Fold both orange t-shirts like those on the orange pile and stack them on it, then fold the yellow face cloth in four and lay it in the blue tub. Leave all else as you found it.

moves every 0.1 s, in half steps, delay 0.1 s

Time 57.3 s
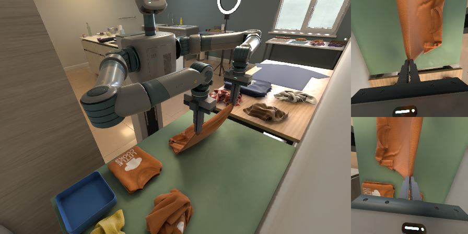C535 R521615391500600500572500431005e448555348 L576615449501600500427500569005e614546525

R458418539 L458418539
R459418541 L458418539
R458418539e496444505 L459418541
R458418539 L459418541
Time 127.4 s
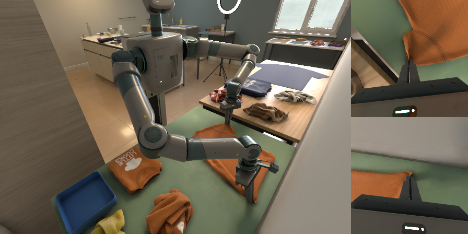C535 R574672342518597483431500428003e477594353 L583672473500600500405500468004e623572540

R477504517 L480498518 B509500500
R483504511 L486498512 B505500500
L490498508 B502500500
R491504505
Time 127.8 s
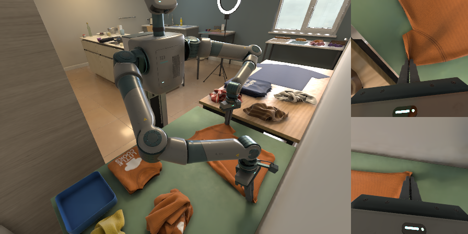C535 R574672342518597483431501428003e477595349 L583672473500600500405500468004e626573539

hold
hold
hold
R498492501496500502500
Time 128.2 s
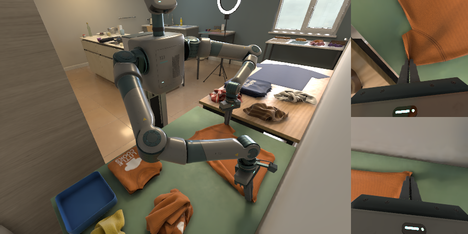C535 R573672342518597483431500428003e477595349 L582672474500600500405500468004e626573539

R501482502492500507500
R503472505486500512500
R508462510482500517500
R511460517478500519500
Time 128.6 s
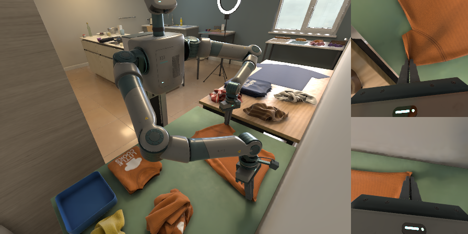C535 R574670343515597479431495428003e479594349 L582672473500600500405500468004e626573539

R515462519478500519500
R520464523478500519500
R522470527478500519500
R524472528478500519500
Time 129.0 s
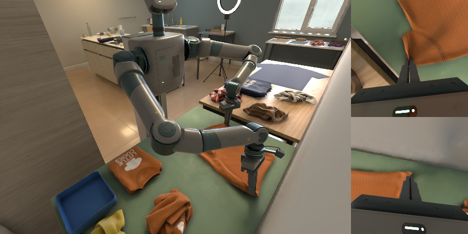C535 R576664346505595468432479429003e488590353 L582672474500600500405500468004e626573539

R526478531480498518500
R527482533480498518500
R529488532480498518500
R528494535480500518500
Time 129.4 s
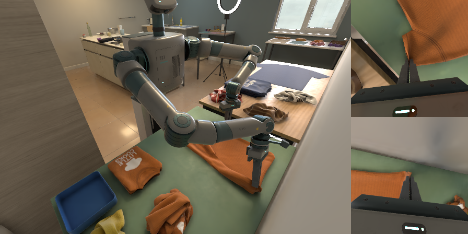C535 R581661351496591458436465432003e500587359 L582672474500600500405500468004e626573539

R528500535480500518500
R528504535480500518500
R527508533478500519500
R525514529478500519500
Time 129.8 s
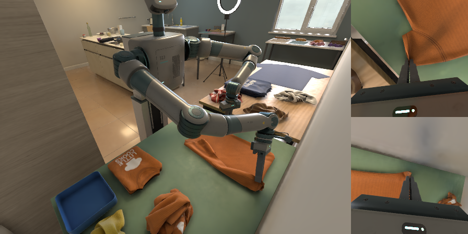C535 R586661356487585448440452436003e512587370 L582672474500600500405500468004e626573539

R522520527476498518500
R519526522476498518500
R512530518476498518500
R509526511479498516500
